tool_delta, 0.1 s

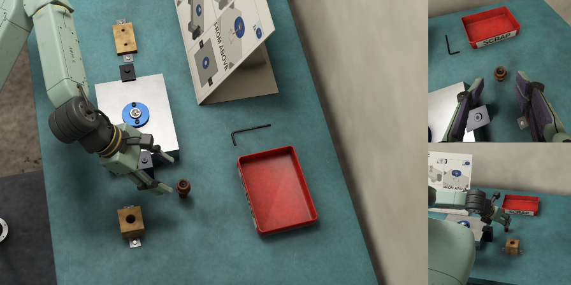R -52 1346 589, 64 76 -9, -15 0 -99, 56. Base. Camera 1443, 4 90 44, 100 -4 0

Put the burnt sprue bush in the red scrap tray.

R499501500500499499500 B500500500
